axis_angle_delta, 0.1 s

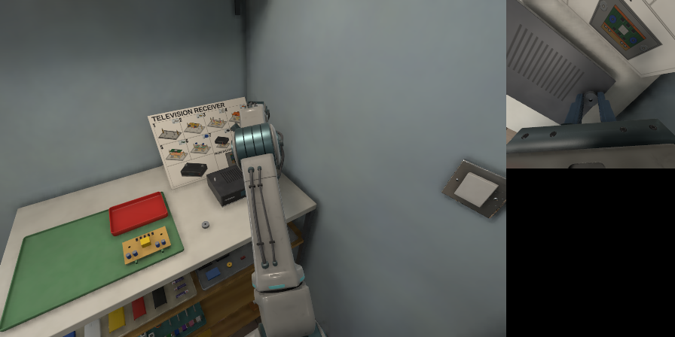R 664 -278 929, 0 -1 -100, 70 -71 1, 24. Base. Camera -1 108 1484, 69 -39 -61, -49 -87 0

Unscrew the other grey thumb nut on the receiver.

position: 0.0 0.0 0.0; rotation: 0.00 0.00 1.00 31.0; gripper: 1.9
base: 0.0 0.0 0.0
